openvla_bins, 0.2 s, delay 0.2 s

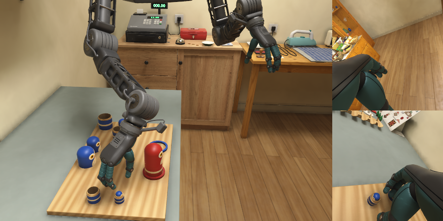R -133 196 751, -1 88 47, -72 32 -62, 41, tips 15 18 124, 24 75 125, 7 75 125, -10 42 61. L 346 -171 981, -1 89 46, -52 -40 75, 96, tips 15 12 123, 21 -106 124, 4 -106 125, -13 -107 122. Base. Camera 1405, 1 -89 -47

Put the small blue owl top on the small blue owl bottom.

131 113 159 128 128 128 110 128 129 128 128 128 128 128 128 128 128 128 128 128 128 128 128 128 128 255 128 128 128 128 128 128 128 128 128 128 128 128 128 128 128
